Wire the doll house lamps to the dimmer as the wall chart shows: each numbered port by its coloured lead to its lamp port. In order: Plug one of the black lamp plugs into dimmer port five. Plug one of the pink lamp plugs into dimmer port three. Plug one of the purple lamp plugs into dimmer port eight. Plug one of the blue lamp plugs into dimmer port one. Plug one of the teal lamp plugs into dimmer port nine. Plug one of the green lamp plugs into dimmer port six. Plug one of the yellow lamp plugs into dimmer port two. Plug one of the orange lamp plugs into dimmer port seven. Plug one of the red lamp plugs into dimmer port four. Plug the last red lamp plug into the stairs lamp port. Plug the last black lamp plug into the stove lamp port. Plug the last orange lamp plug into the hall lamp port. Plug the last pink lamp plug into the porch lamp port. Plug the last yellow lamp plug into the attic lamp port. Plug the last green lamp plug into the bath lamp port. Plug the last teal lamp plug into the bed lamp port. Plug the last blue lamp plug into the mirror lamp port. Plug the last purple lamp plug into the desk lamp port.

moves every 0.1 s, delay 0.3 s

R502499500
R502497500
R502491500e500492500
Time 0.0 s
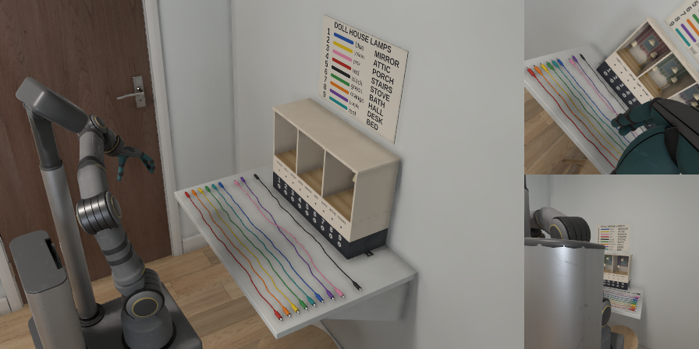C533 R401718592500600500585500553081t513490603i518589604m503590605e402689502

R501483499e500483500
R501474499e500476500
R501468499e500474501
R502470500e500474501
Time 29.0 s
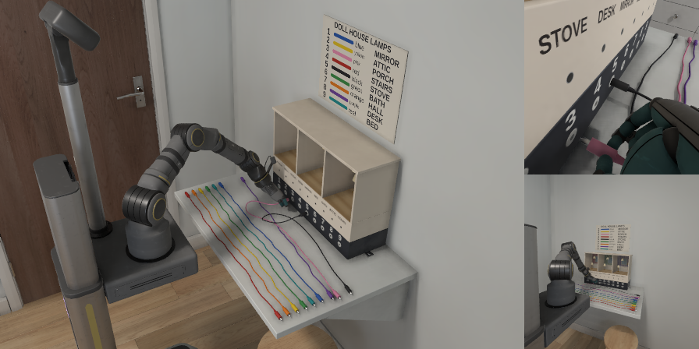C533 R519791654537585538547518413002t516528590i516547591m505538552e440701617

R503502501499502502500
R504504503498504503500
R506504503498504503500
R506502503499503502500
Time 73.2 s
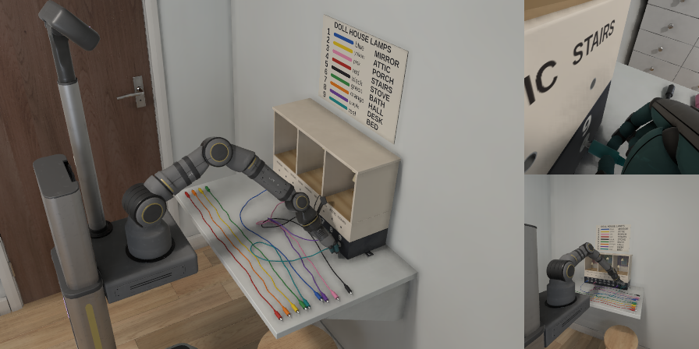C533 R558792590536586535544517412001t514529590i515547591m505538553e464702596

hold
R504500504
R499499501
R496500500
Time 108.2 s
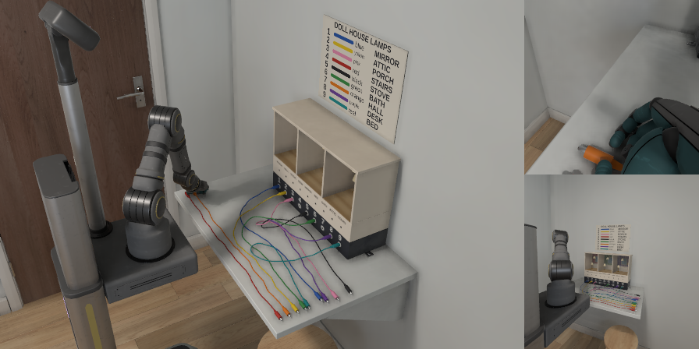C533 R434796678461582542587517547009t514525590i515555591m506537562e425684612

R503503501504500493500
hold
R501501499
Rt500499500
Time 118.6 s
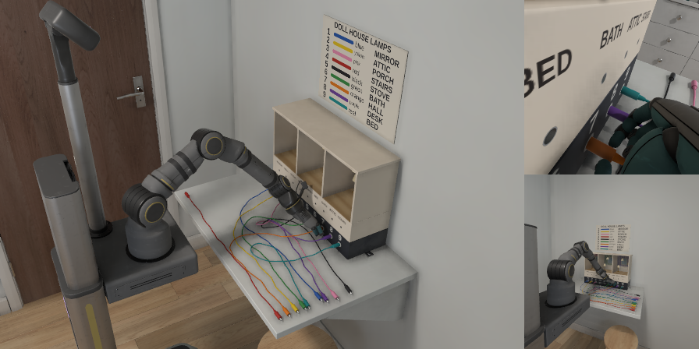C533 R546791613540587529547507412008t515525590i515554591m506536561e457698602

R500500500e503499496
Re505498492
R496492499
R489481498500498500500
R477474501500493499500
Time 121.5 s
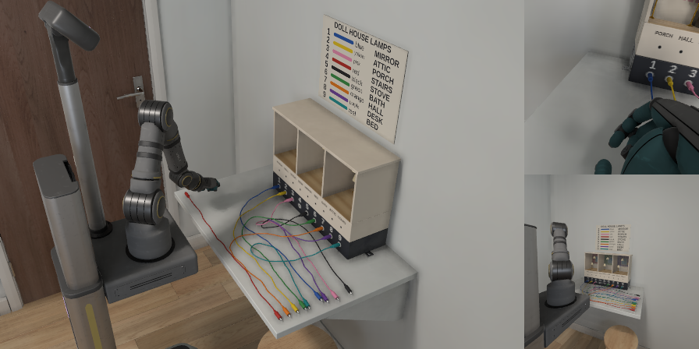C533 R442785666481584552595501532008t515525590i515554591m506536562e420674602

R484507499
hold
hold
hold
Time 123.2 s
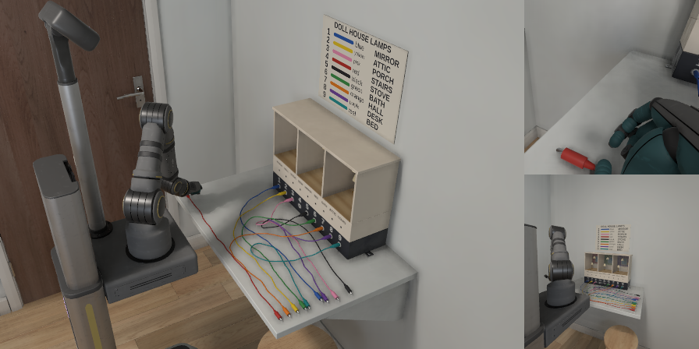C533 R428791670474583549588500547008t515525590i515554591m506536562e419680609

R499510502
hold
hold
Rm499501500
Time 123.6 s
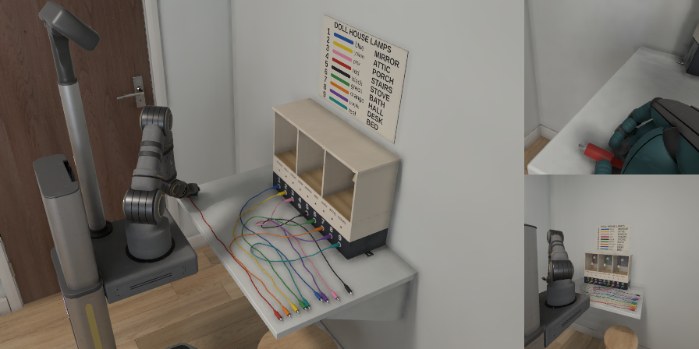C533 R426797674473583549588500548008t515525590i515554591m506536562e418685614

Rt499499500
hold
Rm500500501
Rt500503500i500497500
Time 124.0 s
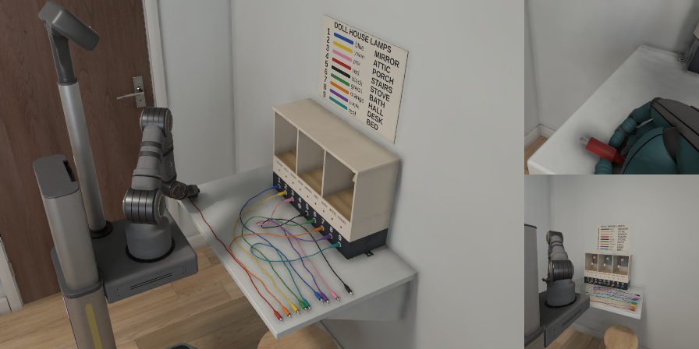C533 R426798674473583549588500548008t515525590i515554591m505537562e418685614

Rt500504500i500496500
Ri500495500
Ri500495500
Rt500502500i501495500
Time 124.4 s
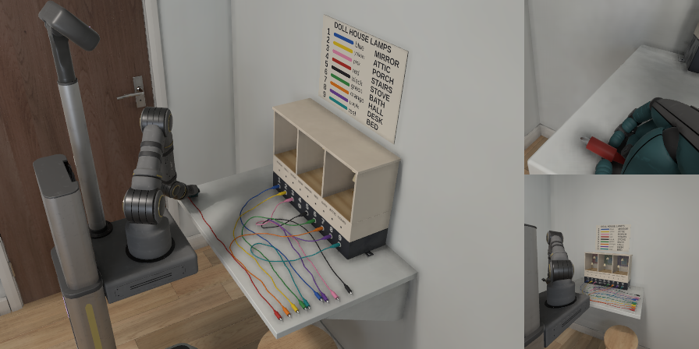C533 R426798674473583549588500548007t515525590i515553591m505537562e418685614

Rt500498500i500499500
Rt500505497i501494496m500500498
Rt501512493i502488492m500500497
R502496500500501500500t502515491i503487491
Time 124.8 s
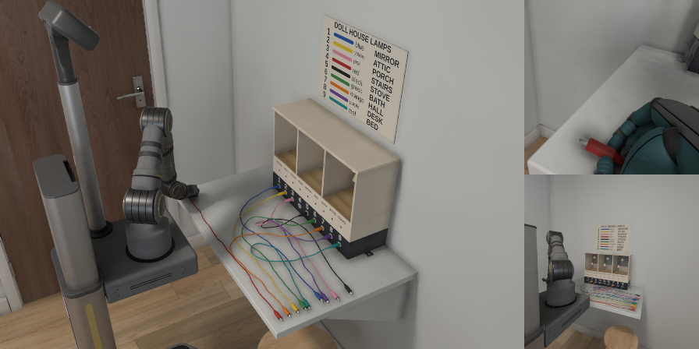C533 R426798674473583549588500548002t515528590i515549592m505537563e418685614

R504483500500503500500t501510495i501492495m500500497
R507470500500506500500t501507498i500494498m500500497
R513458499500513500500
R519453499499518500500m500500497
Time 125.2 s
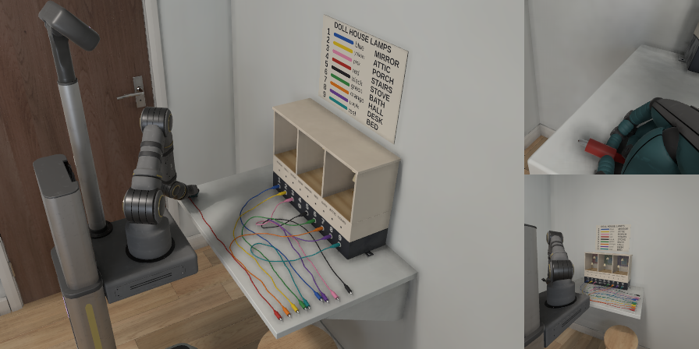C533 R427796674474583549588500547001t515529589i516547590m505537560e418684613

R522451500499522501500t501508496i501492496
R523452499499523501500t501510495i501490494m500500497
R525456496499523501500t502512494i502489493
R529462492499523501500t502513493i503488492m500500498
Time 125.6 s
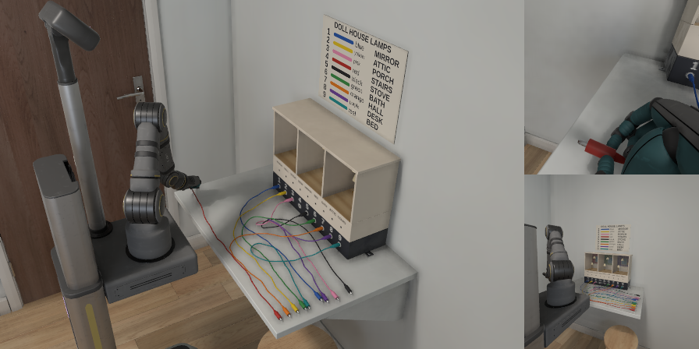C533 R431783674482584552594500533001t515529590i516548591m505537556e413674602

R535472487499523502500t502515492i503486492m500501498
R541482482499523502500t502516491i503486491
R547491476499523501500
R552498472499523501500t502511494i502490494
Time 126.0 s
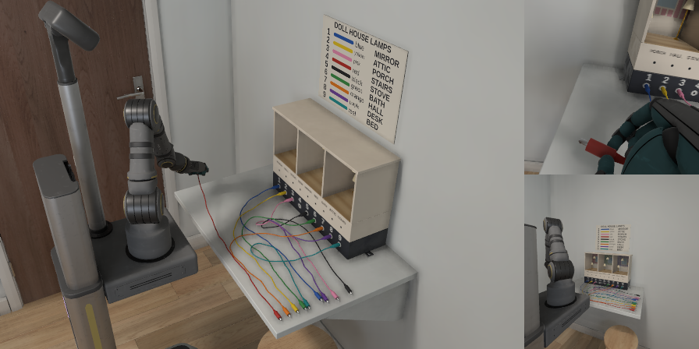C533 R441768673495584554600502506000t515529590i515547591m505537554e412669593

R554502469499523501500t501506497i501494497
R555504468500523501500
R555505468500523501500
R554505469500523501500
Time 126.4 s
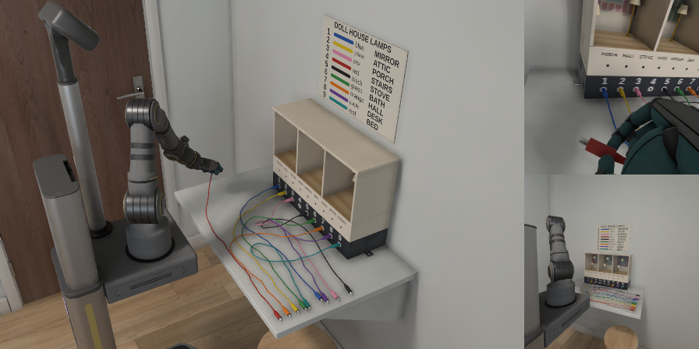C533 R458765664509584553597504478001t515529590i516548591m505538553e415668592

R554504469499523501500
R554504469499523501500
R555505469500523501500
R554507472500522501500
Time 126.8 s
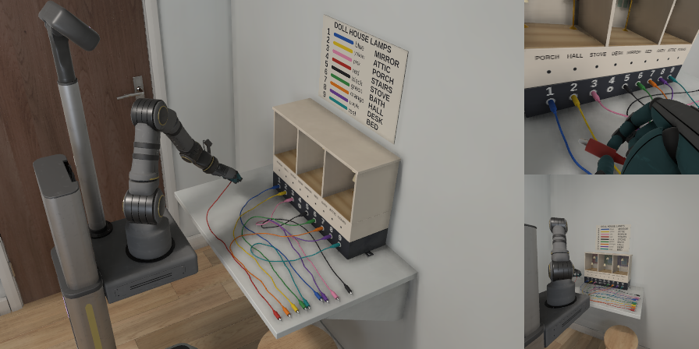C533 R477767653522585549588505452001t515529590i515548591m505538553e420670594

R553512477500521501500e521518520
R550519484500519501500e523524524
R544526493500515501500t501508496i501493496e525529527
R540531499500512501500t502510495i502491495
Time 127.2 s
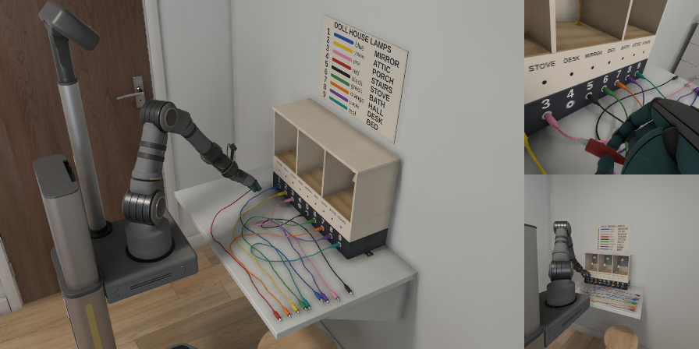C533 R496769643533585541571506430001t515529590i515548591m505538553e427674599

R536533504500510500500t502512494i502489494
R533533505500509500500t502513493i503488492
R530531506501508500500t502515492i502486491
R526527506501507500500t502516491i502485490
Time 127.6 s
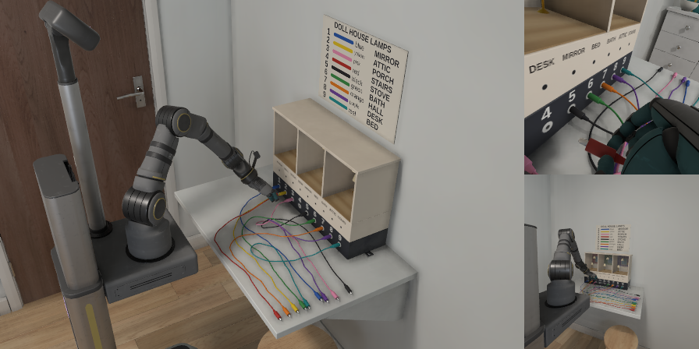C533 R512779640538586534557507418001t515529590i516548591m505538553e437685608

R521518506i503486491
R514509505
R507503503t502515492
Rt501511495i502490494
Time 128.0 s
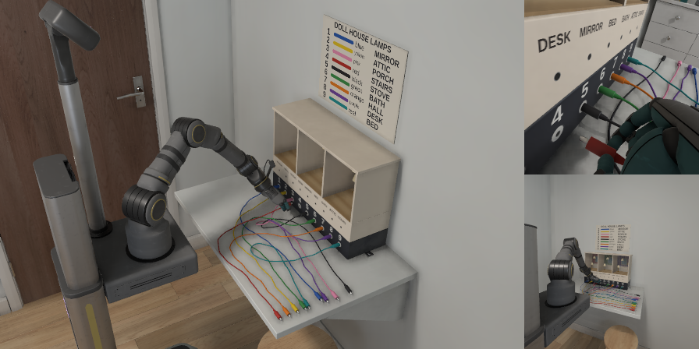C533 R522789642541586530548507413001t515529589i516547591m505538553e445697612

Rt501506497i501494497
hold
hold
hold
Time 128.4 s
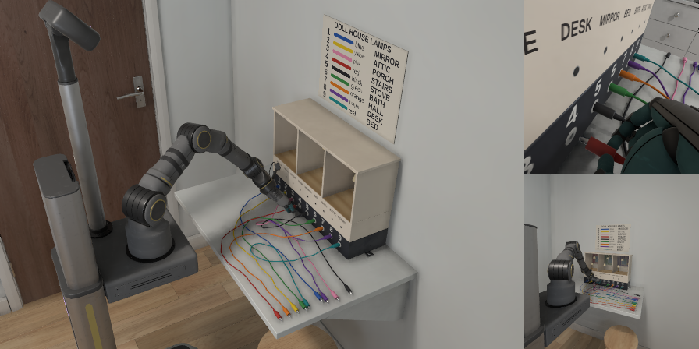C533 R525791643542586530548507412001t515529590i516547591m505538553e446699612

hold
hold
hold
R503501501499501502500
R506502503498503503500
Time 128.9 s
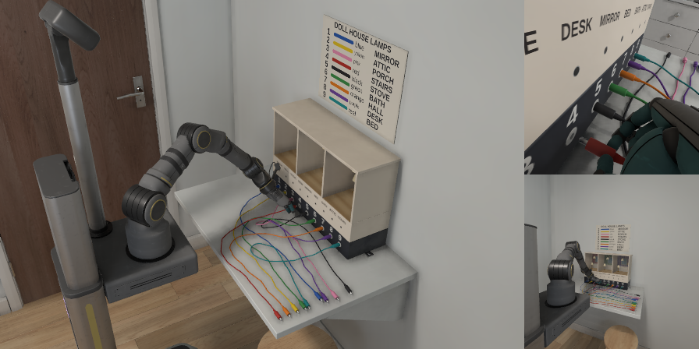C533 R525791643542586530548507412001t516529590i515548591m505538553e446699612

R508502504
R508501504
R506500502500500501500
hold
Rt501508497i502492496
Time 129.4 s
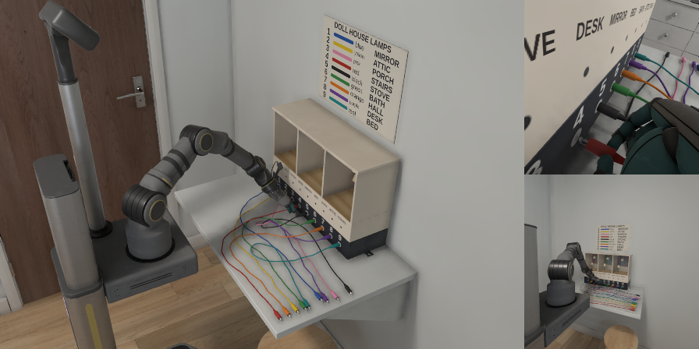C533 R527792644540587527545507411001t516529589i515548591m505538553e449702612

Rt501510496i502490495
Rt501512495i502489493
Rt502514493i502486491
R503499502t502515492i502485490
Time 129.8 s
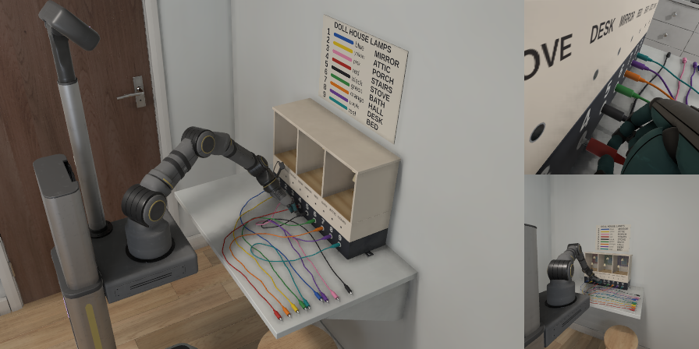C533 R527792644540588527545507411001t515529589i516548591m505538553e449702612

R505500503501501500500t503515492
R507500504
R508500505
R508499505
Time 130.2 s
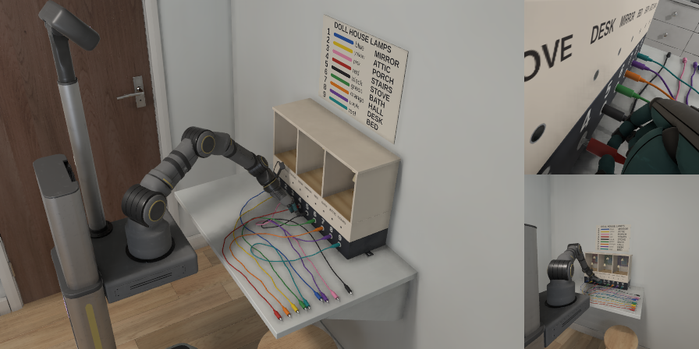C533 R528792645540588527545507411001t514530589i516548591m505538553e449703612

R508499505
hold
hold
R501499501
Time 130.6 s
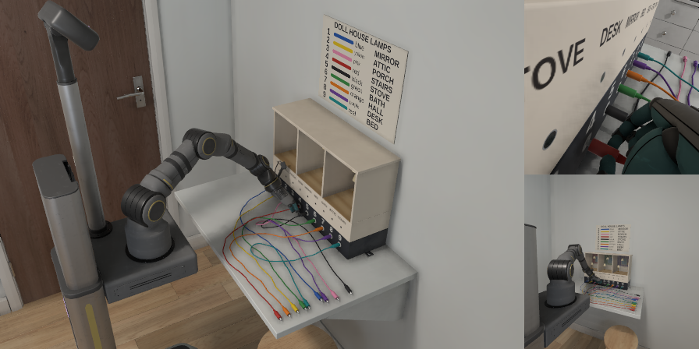C533 R529792645540587527544508411000t514530589i516548591m505538553e450704612

R498499499
R497499499
hold
hold
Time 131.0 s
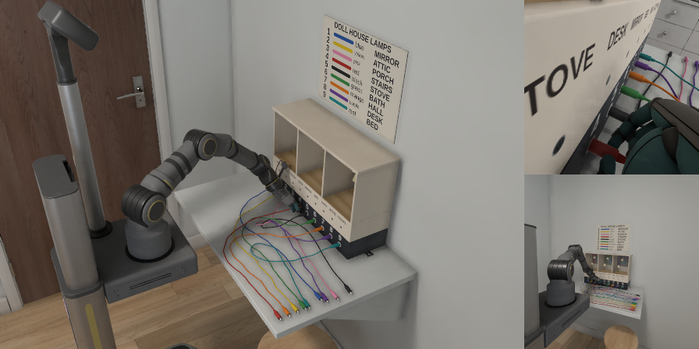C533 R529792645540587527544508411000t515530589i516548591m505538553e450704612

hold
Rt502511494i502488493
Rt501504498i501496498
Rt500499500i500501500
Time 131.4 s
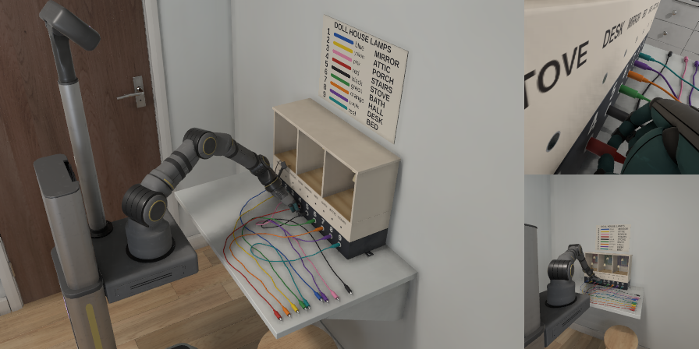C533 R529792645540587527544508411000t515530590i516548591m505538553e450703612

Rt500499500
Rt500498500i500501500
R500500499t500497500i500501499
Rt500495501i500503499
Rt499497500i499503499
Rt500499500
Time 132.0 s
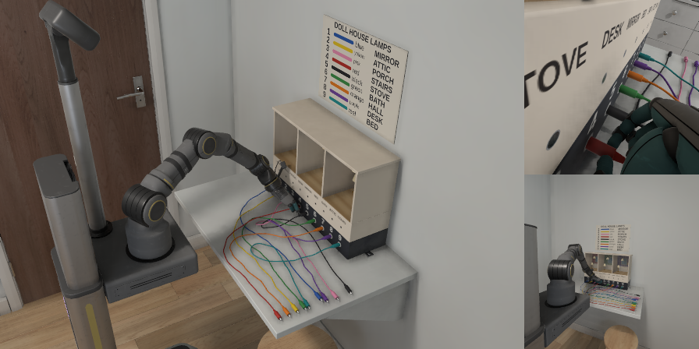C533 R529792646540587528544508411004t516528590i516551592m505538553e450703612

Rm500499504
Rt499500500i500501501m500500505
Rm500500505
Rm500500505
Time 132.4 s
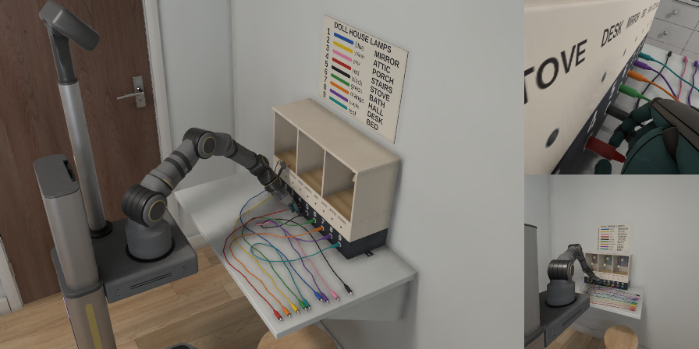C533 R528792645540587528544508411008t515525590i515553591m505538553e450703612

Rm500500504
Ri499500500m500499504
hold
R500498499499500500500
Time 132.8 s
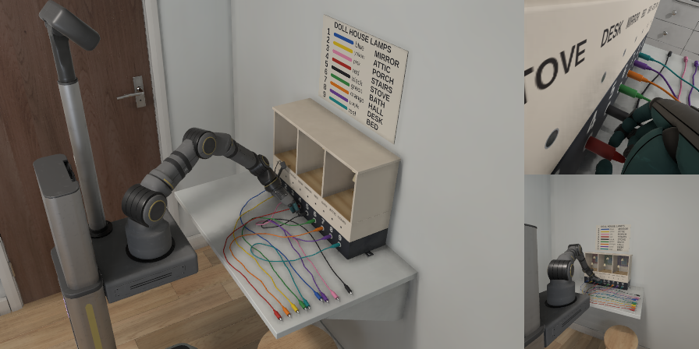C533 R528792645540587527544508411008t514525590i515554592m505537559e450703612

R496488494498499500500
R492477487497497500500e488475494
R488474474493492501500e484466490
R487478464488487501500
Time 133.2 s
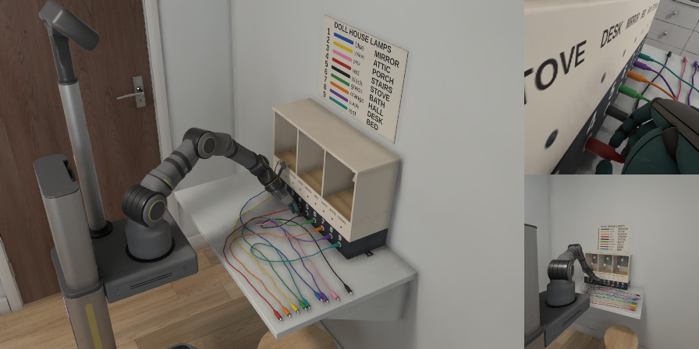C533 R528791645540588527545507411008t514525590i515554592m505536562e450702612

R489483456485484502500
R490486453484483502500
R492489450483483502500
R495492447483483502500
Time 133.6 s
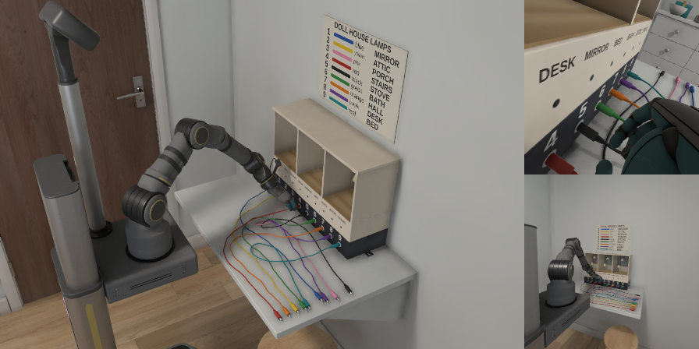C533 R523782632535591520558495419008t514525590i515554592m505536562e444690608

R498495445484483502500
R500498442484484502500
R502499441484484501500e493491495
R503500440484483501500
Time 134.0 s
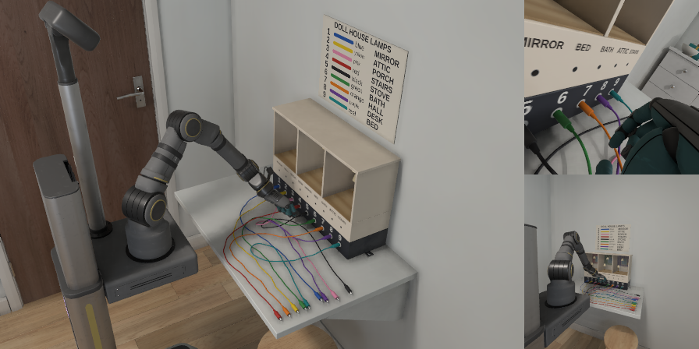C533 R521779613530595508574482435008t514525590i515554592m505536562e440682602

R503501440484483501500
R502501440483483502500
R502501440483483502500
R502501440484483502500
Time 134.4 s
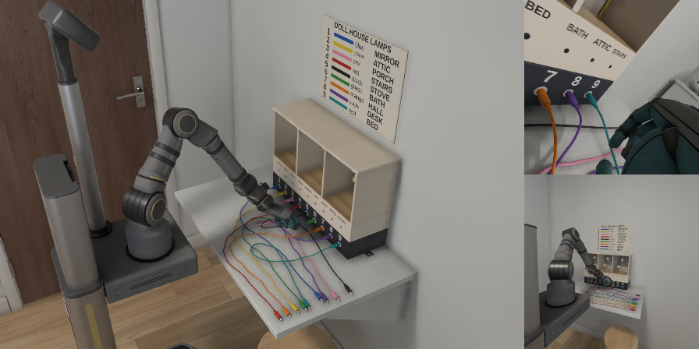C533 R522779594529596497585473454008t514525590i515554592m505536562e438679600

R502502441484483502500
R502502441484483502500
R502501441484482502500
R502501441484482502500
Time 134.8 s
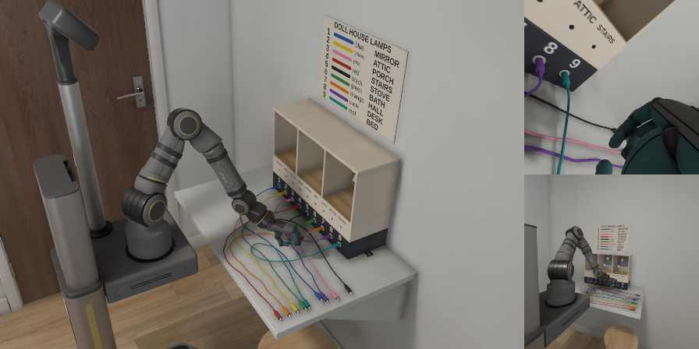C533 R522780573528595484592469477008t514525590i515554592m505536562e444677593

R502502441484482501500
R500503441484482501500
R495505443484483502500
R489507445484483502500
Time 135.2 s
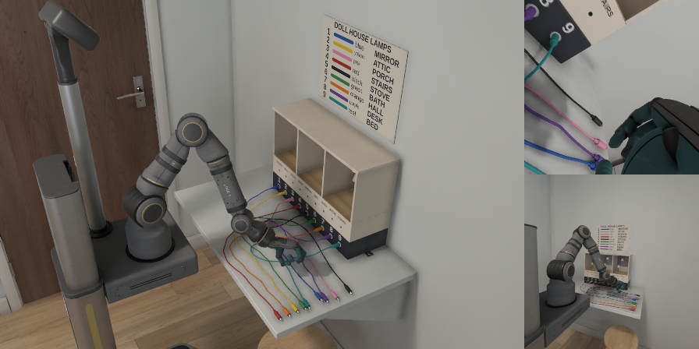C533 R523780549532590470595469507008t514525590i515554592m505536562e451677582

R481512450485483502500
R474516454486484502500
R471517463487486502500
R472515471489489501500
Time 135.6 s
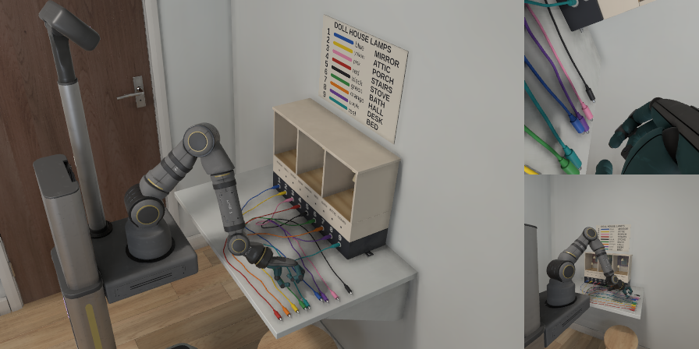C533 R519783529537584461591475532008t514525590i515554592m505536562e458681573

R481510482493493500500
hold
hold
hold
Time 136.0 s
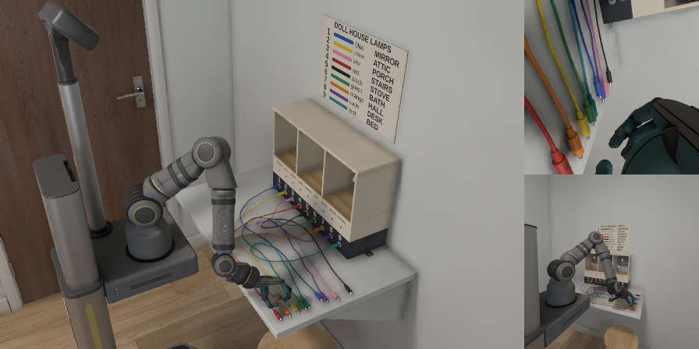C533 R511788520541580456587480545008t514525590i515554592m505536562e464687567

hold
R499509503
R497518505500499501500
R496522504
R495519501499500502500
